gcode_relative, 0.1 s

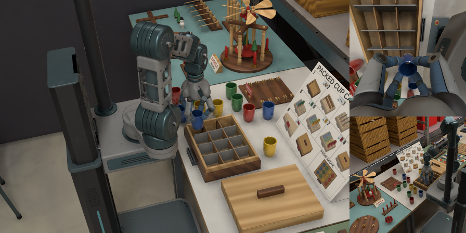R 268 26 135, 0 1 -100, -72 69 1, 41, tips 0 -30 157, 30 0 157, 0 30 158, -30 0 157. Base. Camera -40 -1197 1142, 14 77 -63, 97 -24 -7

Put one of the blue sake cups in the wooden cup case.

G91 G1 X-0.5 Y-0.1 Z-16.3 A0.0 B0.4 C-0.1 S26.0
